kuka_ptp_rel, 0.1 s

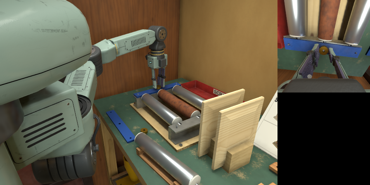R joints -52 106 93 61 75 96 -87, 825 227 93, 0 0 -100, -98 22 0, 28. Torso joints 610. Base. Camera 104 -343 477, 65 64 -42, 68 -73 -6

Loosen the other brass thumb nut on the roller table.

PTP_REL {A1 0.00, A2 0.48, A3 0.80, A4 0.06, A5 -0.80, A6 -0.49, A7 -12.73}
GRIP(0.0)
